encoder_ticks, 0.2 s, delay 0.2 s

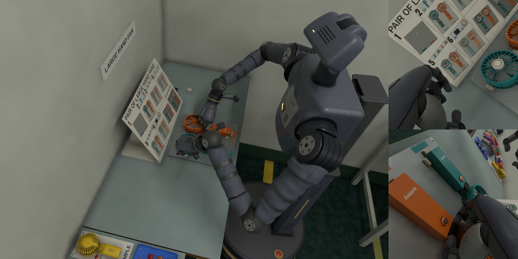R joints 14 60 -47 111 76 -41 -58, 396 -209 25, 21 1 -98, 13 99 4, 10, tips 17 29 106, 18 64 108, 7 45 63, -10 43 56, -22 42 51. L joints 24 22 -42 119 22 -83 22, 470 43 137, 3 -2 -100, -87 50 -3, 21, tips 17 -22 107, 17 -72 108, 6 -43 74, -10 -40 66, -21 -39 60. Torso joints 750. Base. Camera 439 779 1169, 1 -64 -76, -100 -8 6
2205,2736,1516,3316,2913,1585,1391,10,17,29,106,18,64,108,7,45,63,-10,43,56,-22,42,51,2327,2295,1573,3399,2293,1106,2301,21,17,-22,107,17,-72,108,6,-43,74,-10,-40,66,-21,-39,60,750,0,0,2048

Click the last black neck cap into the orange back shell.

2208,2747,1520,3332,2916,1579,1401,18,16,23,106,17,69,108,7,45,63,-10,43,56,-21,41,51,2327,2295,1573,3400,2293,1106,2301,21,16,-22,106,16,-73,108,7,-43,74,-10,-40,66,-21,-39,59,750,0,0,2048
